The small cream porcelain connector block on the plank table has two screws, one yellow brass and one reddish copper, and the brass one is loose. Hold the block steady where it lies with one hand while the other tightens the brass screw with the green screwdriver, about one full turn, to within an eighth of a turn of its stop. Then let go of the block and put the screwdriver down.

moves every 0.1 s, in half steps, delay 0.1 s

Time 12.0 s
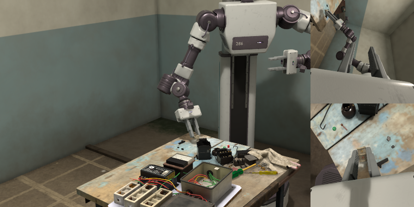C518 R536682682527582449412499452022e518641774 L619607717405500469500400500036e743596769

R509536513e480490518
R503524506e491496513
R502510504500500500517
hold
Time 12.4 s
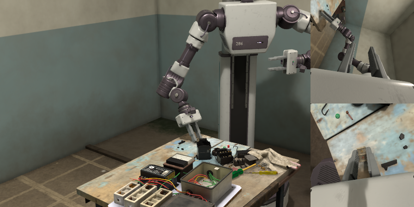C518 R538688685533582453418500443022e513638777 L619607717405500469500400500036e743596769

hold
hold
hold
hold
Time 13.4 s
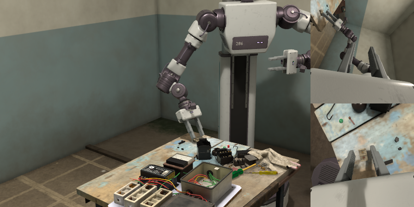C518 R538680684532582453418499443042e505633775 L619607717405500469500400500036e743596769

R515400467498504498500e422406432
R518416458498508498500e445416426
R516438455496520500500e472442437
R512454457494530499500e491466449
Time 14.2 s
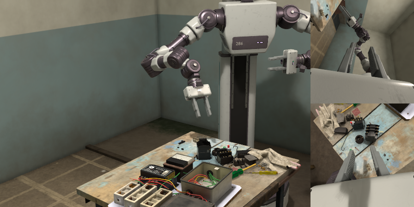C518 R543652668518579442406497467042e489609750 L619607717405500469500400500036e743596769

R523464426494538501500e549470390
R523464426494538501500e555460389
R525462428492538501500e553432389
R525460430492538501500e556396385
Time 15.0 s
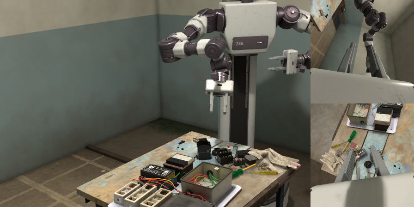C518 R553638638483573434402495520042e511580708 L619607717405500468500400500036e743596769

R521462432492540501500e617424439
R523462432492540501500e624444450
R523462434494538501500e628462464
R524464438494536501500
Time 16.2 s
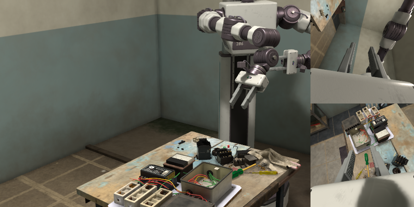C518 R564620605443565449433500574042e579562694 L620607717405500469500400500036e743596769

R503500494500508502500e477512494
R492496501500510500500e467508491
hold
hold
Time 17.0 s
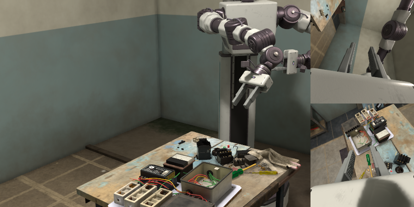C518 R565620602440564452437500578042e580564695 L620607717405500469500400500036e743596769

R497504506e502508500 L496504502e498508498
R499512506e504516500 L498512502e498516498
R497524506e504528500 L498524502e500526498
R498534504e502538500 L500534502e500536498
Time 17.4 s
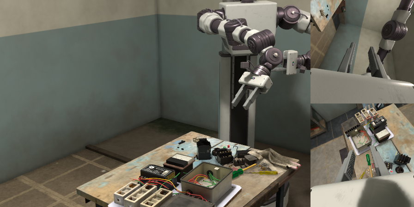C518 R565621602440564452437500578042e580565695 L619608717405500469500400500036e743597769

R498544504e502546500 L498544502e498544498
R497552506e500552500 L498554502e498548500
R497548506e500548500 L498550502e498546500
R496542504e502544500 L498542502e498542498
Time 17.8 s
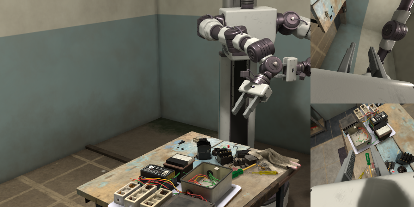C518 R565631602440564452437500578042e580576695 L620619717405500469500400500036e743608769

R498536504e502540500 L498536502e500540498
R497534506e502540500 L498534502e500540498
R497538506e500542500 L498538502e500542498
R497538506e502542500 L498540502e500542498
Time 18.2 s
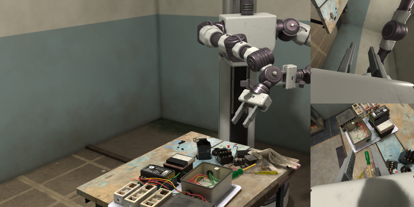C518 R565639602440564452437500578042e580582695 L620626717405500469500400500036e743614769

R497540506e502542500 L498540502e500540498
R498538504e502542500 L498538502e500540498
R498536504e502542500 L498536502e500540498
R497540506e502544500 L498540502e500542498
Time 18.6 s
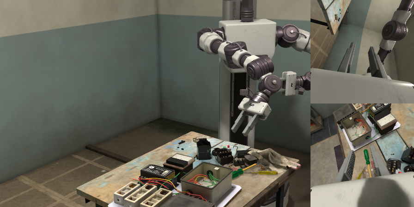C518 R565647602440564452437500578042e580590695 L620634717405500469500400500036e742622769

R497538506e502542500 L500540502e500542498
R498540504e500546500 L500542502e500544498
R498544504e500548500 L498544502e500546498
R498544504e502548500 L498544502e498546498
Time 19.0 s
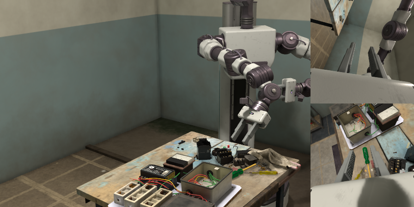C518 R565655602440564452437500578042e580599695 L620643717405500469500400500036e743631769

R498542504e502546500 L498544502e498544498
R497540506e502544500 L498542502e500544498
R497540506e502544500 L498540502e500544498
R498542504e502546500 L498542502e500544498
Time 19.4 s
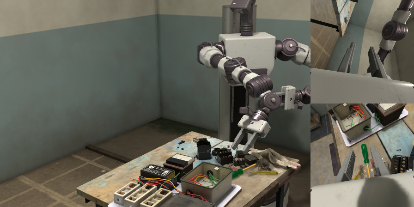C518 R565666602440564452437500578042e580610695 L620653717405500469500400500036e743642769

R498538504e502542500 L500538502e500542498
R497530506e502538500 L500530502e502538498
R498518504e500526500 L498518502e502528498
Le500514498
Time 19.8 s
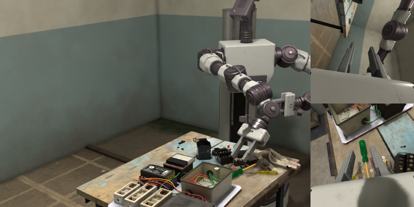C518 R565673602440564452437500578042e580617695 L620660717405500469500400500036e743650769

hold
hold
hold
hold
hold
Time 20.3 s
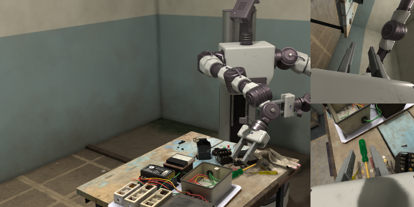C518 R565673602440564452437500578042e580617695 L619661717405500469500400500036e743650769

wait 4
R497498506
R497498508
hold
hold
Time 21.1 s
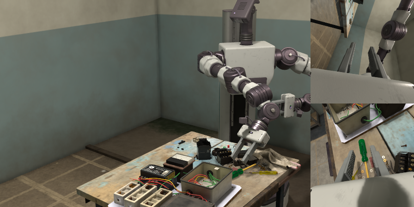C518 R564673603440564452437500578042e580617695 L619661717405500469500400500036e743650769

hold
R485522490500500500493e488524499
R474544477500498500500e476544498
R464554476e474550497
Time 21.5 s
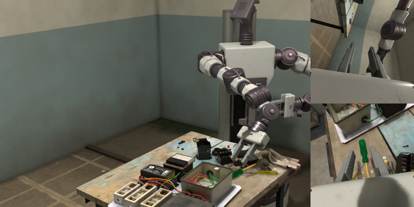C518 R563676601440564452437500578039e579619694 L620661718405500469500400500036e743650769

R468544477e482546500
R472536479e494542503
R474530483 L500500502
R481518492
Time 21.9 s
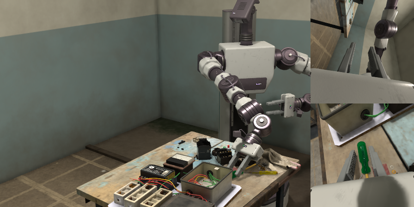C518 R557685596440564452437500578035e575627694 L619661717405500469500400500036e743650769

hold
hold
R498498504
hold
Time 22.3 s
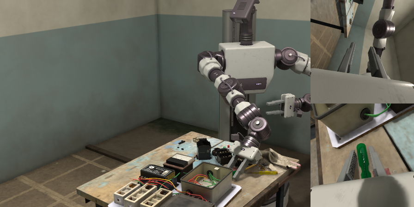C518 R556687595440564452437500577035e575630695 L620661717405500469500400500036e743650769

R497500506500500500465
hold
hold
hold
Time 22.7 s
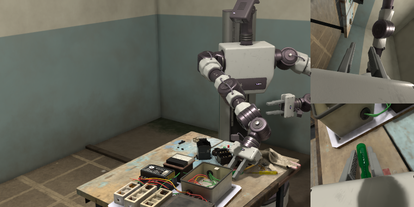C518 R556687595440564452437500577025e575631695 L620661717405500469500400500036e743650769

hold
hold
hold
hold
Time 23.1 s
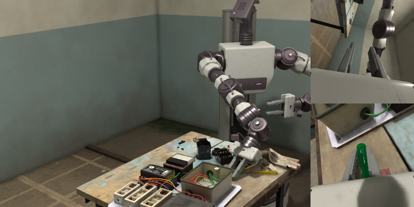C518 R556687595440564452437500577022e575631695 L620661717405500469500400500036e743650769

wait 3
R497496506
hold
hold
R497494506 L498496502
R499486506e500490500 L498490502e500490498
R499476506e500480500 L498478502e500478498
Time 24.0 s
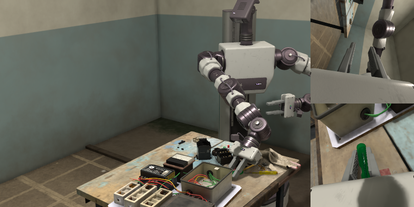C518 R556687594440564452437500577022e575630695 L619660717405500469500400500036e743649769

R499464508e500468500 L500466502e500466498
R497456508e500460500 L500458502e500460498
R497446506e498452498 L498448502e500456498
R497444508500500498500e498450498 L498446502e500454498
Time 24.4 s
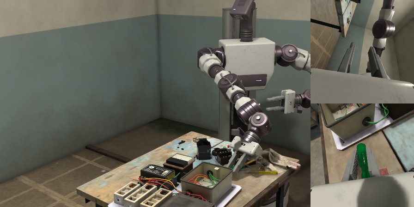C518 R556681594440564451437500577022e575624695 L620655717405500469500400500036e743644769

R497450508e500454500 L498452502e500456498
R497452506e500456500 L498454502e500456498
R497452506e502458500 L498452502e500456498
R497454506e500460500 L498456502e500458498
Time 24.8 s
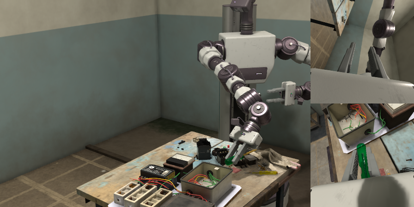C518 R556670595441564452437500577022e575614695 L620644717405500469500400500036e743634769

R497454508e500462500 L500458502e500458498
R497460508e500466500 L500462502e498462500
R497460506e502466502 L498462502e498462500
R497454506e502460500 L498456502e498458498
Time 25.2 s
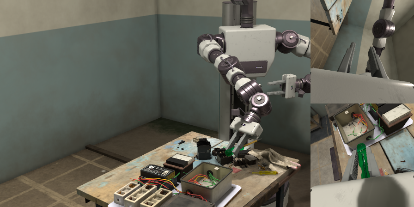C518 R556661595441564452437500577022e575603695 L620635717405500469500400500036e743624769

R497452506e500458500 L498454502e498456498
R497452508e500460500 L498454502e498456498
R497454508e500460500 L498456502e498456498
R497450506e500458500 L498452502e500456498
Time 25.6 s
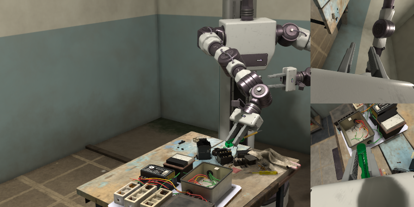C518 R556653594441564452437500577022e575596695 L620627717405500469500400500036e743617769

R497454508e500460500 L498454502e500458498
R497456508e502462500 L498458502e498460498
R497456508e502462500 L498458502e498458498
R499452508e502460500 L498456502e500456498
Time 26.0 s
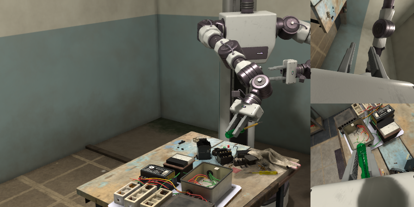C518 R556644594441564452437500577022e575587695 L620618717405500469500400500036e743608769

R497454508e500460500 L498456502e500456498
R497458506e500466502 L500460502e498458500
R497470508e502476502 L500470502e498466502
R497482508 L498482502e498480500
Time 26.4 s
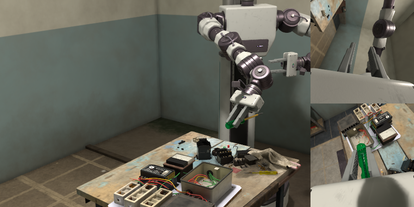C518 R556635594441564452437500577022e575579695 L620609717405500469500400500036e743599769

hold
R497496506
hold
hold
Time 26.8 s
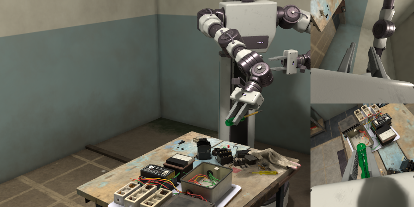C518 R556633594441564452437500577022e575577695 L620607717405500469500400500036e743596769

hold
R503494506496492500500e476496496 L486504499
R498500522498488500500 L475512493
R488508537502490498500 L469514489
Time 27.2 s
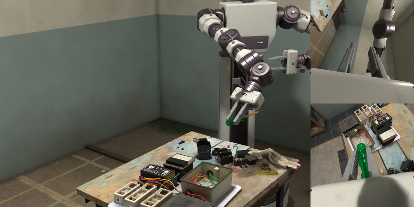C518 R557633594442564449435501576022e573576695 L619607717405500469500400500036e742597769

R484510541504490498500e428508497 L469514489
R490506535504488498500 L471514491
R492506535502486500500 L469518489
R493510548502480500500 L451526483
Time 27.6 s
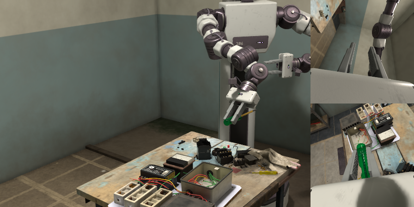C518 R555635600446564445429500570022e557578694 L613611714405500469500400500036e738604764

R490516563500472500500 L432536473
R485520575500464498500 L419542470
R484522579502462498500 L415546467
R488520581502462500500 L413548467e418556452
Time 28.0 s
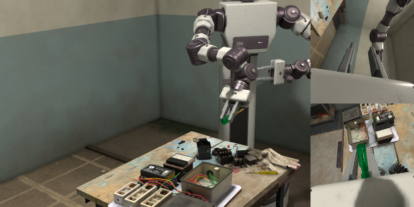C518 R553638613460564434415500553022e530587701 L599619708405500469500400500036e723618754

R492520582502462500500 L415548465
R492520584502460500500 L417548466
R492520584500460500500 L417548466
R491522586500460498500 L415548465
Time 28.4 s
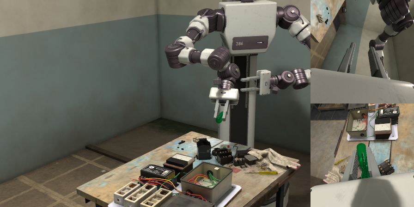C518 R551642627475564427405499532022e513589709 L583628702405499469501400500036e710626748

R493520586500460498500 L415548465
R493520586500460498500 L419546466
R495518586500458500500 L419548464
R495516586500458500500 L419546466
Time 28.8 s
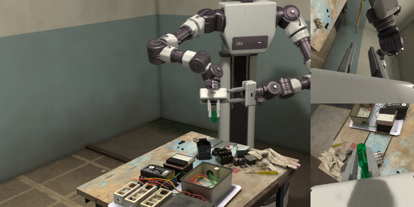C518 R549647644496564424400500505022e493587726 L565638694405500469500400500036e691633742

R495516586500460500500 L419546466
R494514580498462498500 L433540471
R495512570498466500500 L448532477
R497506546498478500500 L471518487
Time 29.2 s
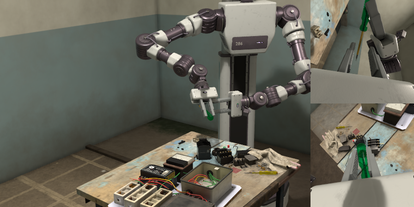C518 R547651661517565426402500478022e480584744 L549647687405500469500400500036e673635738

R502500520 L490506495
hold
hold
R500498502
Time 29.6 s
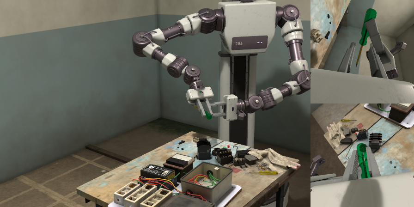C518 R547652667524564427405500469022e477582750 L545650685405500469500400500036e668635737

hold
hold
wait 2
R504498500 L504498500
R504500498
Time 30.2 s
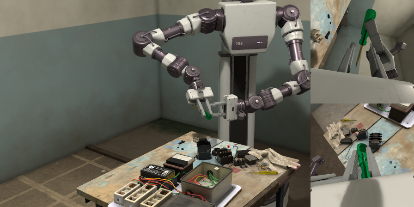C518 R547652667524564427405500469022e477582750 L545650685405500469500400500036e668635737

L504498500
R502498500
hold
hold
L484498498500500500494
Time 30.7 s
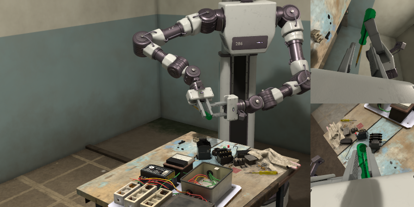C518 R547653666524564427405500469022e478582749 L545650685405500469500400500036e668635737

L464498494
L449496491
L449496487
L469496493
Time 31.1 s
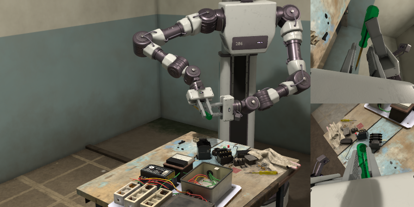C518 R547653666524564427405500469022e478582749 L539650684405500469500400500030e662634736

L490498499
hold
hold
L498498502500500500470
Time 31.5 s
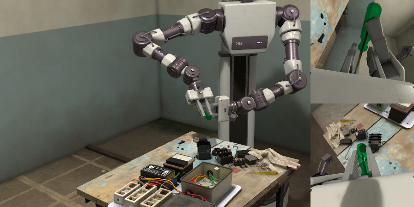C518 R547653666524564427405500468022e477582750 L535650682405500468500400500030e658634735

R508498505500500500500
L498500502
hold
hold
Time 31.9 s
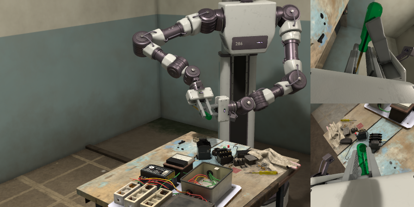C518 R547653666524564427405500468022e477582750 L535650682405499468501400500021e657634736

hold
R504498502500500500522
hold
hold
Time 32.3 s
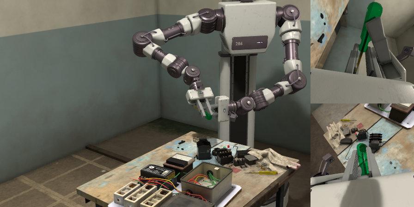C518 R547653666524564427405500468024e478582750 L535650682405500468500400500020e657634736

hold
hold
hold
R502494504508500503500
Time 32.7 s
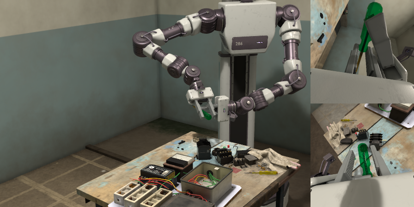C518 R547653666524564427405500468044e478582749 L535650682405500468500400500020e657634735

R501488512523500506500
R498480516533500511500 L502498500482500494500
R496478520539500514500 L502498500449500483500
R492480523541500514500e529462431 L502498500426500475500
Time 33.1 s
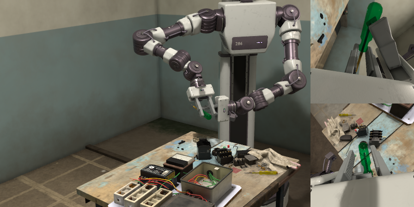C518 R547651668522574436405501468044e479579745 L535650682405500468499400504020e657633735

R489482527543500514500e533458429 L502498502416500474500
R489484531543502514500e535464433 L502498502414500473500
R490486535541502514500e536468439 L502496502416500474500
R490488537541500514500e540464442 L502496502416500474500
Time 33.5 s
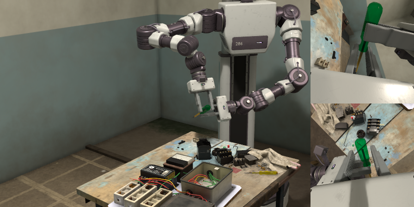C518 R545648673514590459405501468044e484571732 L535650682405500468482419556020e658630730

R490490541541500514500e540450444 L502498504414500473500
R490492543541500514500e539448450 L500498502416500474500
R487492545541500514500e543448452 L502498502416500472500e491484485
R490492537533500511500e536460461 L502496502434500477500e492476477
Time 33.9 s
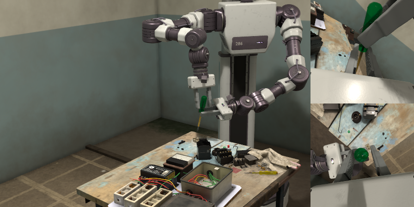C518 R543646680505599485405500468044e491562722 L535650682405500469470469590020e658625725

L502498502465500488500
R499496508506500503500
hold
hold
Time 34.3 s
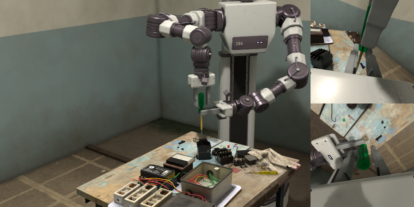C518 R541645684500600500405500469044e496557718 L535650682405500469469500595020e657622722

hold
R502500502500500500460
R502500502500500500460 L502498502
R502498502500500500460
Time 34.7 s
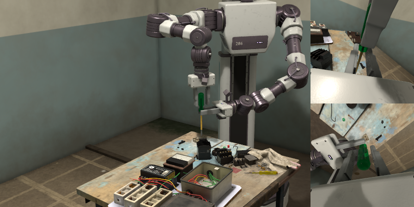C518 R541645684500600500405500469040e496557718 L535650682405500469469500595020e657622722

R502498502500500500463
hold
hold
hold
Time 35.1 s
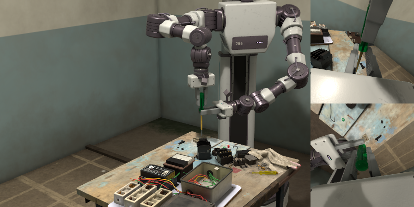C518 R541645684500600500405500469023e496557718 L535650682405500469469500595020e657622723

hold
L500500502500500500522
hold
hold
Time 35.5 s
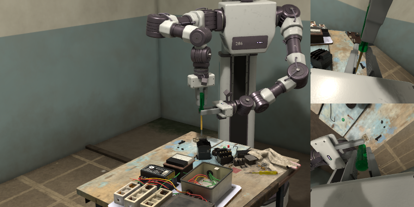C518 R541645684500600500405500469022e496557718 L535650682405500469469500595023e657622723

hold
R502496502
hold
hold
hold
